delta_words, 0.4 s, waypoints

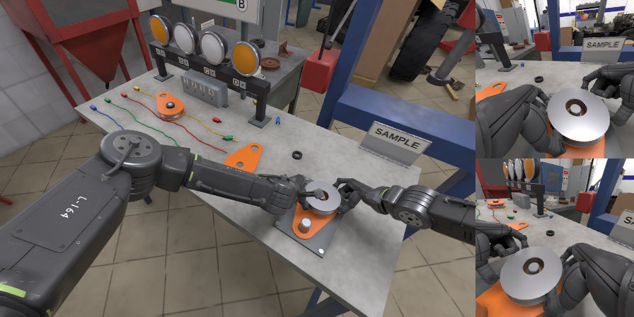R 271 555 331, -58 81 2, 11 5 99, 23, tips 10 16 90, 13 65 90, 5 38 52, -9 36 47, -18 35 42. L 201 555 338, 57 82 -8, -8 -5 -100, 22, tips 10 -16 90, 13 -64 91, 6 -37 53, -8 -36 47, -18 -35 42. Base. Head 0 49. Camera 1459, 0 75 66, 100 0 0

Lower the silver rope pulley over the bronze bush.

R left 5 down 10 away 1 ccw 1 close 15t504506499i501493499m500500500r500500500l501499501 L right 4 down 10 near 2 cw 1 close 15t504495499i501506499m500500500r500500500l500500500 B500500500
